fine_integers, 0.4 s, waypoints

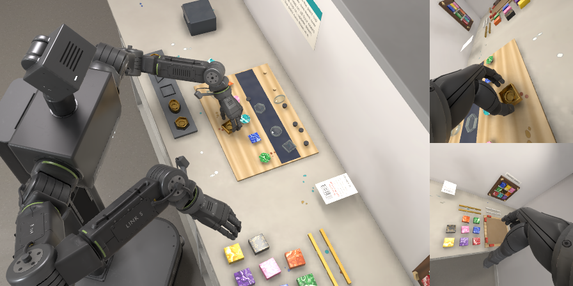R 474 -165 449, 0 0 -100, 100 0 0, 81, tips 13 -10 103, 18 89 104, 3 90 105, -11 90 102, -24 88 86. L 383 377 41, 0 0 -100, -80 60 0, 49, tips 13 -9 104, 19 -70 106, 6 -71 105, -8 -34 55, -18 -32 50. Base. Camera 598 -602 1531, -14 51 -85, 97 24 -2
47365,-16510,44924,-22223,-22192,31,8060,1255,-1035,10329,1774,8899,10427,331,8962,10528,-1054,8990,10218,-2366,8784,8576,38322,37650,4057,14055,-28065,-25,4913,1255,-873,10441,1945,-7036,10574,579,-7056,10531,-841,-3363,5534,-1765,-3241,4968,0,0,0

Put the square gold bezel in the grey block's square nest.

47344,-16543,44924,-22231,-22197,16,8060,1252,-1034,10329,1776,8898,10428,330,8961,10528,-1056,8989,10218,-2367,8783,8577,38402,37692,3015,14055,-28065,-25,4869,1257,-846,10440,1943,-7054,10574,576,-7074,10533,-842,-3361,5476,-1737,-3244,4971,-29,38,4
